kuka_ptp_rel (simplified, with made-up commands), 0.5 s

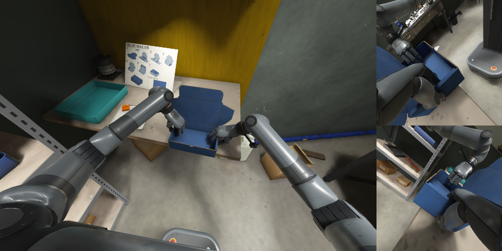R joints 27 34 -29 94 80 -69 -54, 553 -83 869, 2 19 -98, 10 98 19, 5, tips 17 45 121, 25 66 123, 6 68 123, -14 67 120. L joints 40 35 -34 85 77 -90 -67, 571 147 891, 3 15 -99, 27 95 15, 4, tips 17 -34 124, 24 -56 124, 6 -53 124, -13 -50 121. Torso joints 704. Base. Head 8 48. Camera 128 11 1457, 66 9 -74, 14 -99 0

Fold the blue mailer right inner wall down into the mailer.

R: PTP_REL {A1 -4.90, A2 2.46, A3 -1.79, A4 9.48, A5 -11.71, A6 8.00, A7 0.50}
R: GRIP(12.6)
R: SET_thumb({thumb_x -2.7, thumb_y -16.4, thumb_z 7.2})
R: SET_index({index_x 1.4, index_y 9.1, index_z 1.9})
R: SET_middle({middle_x 0.0, middle_y 4.4, middle_z 1.0})
R: SET_ring({ring_x 0.2, ring_y 1.5, ring_z 1.6})
L: PTP_REL {A1 0.03, A2 -0.01, A3 -0.01, A4 -0.06, A5 0.01, A6 0.01, A7 -0.03}
L: GRIP(0.0)
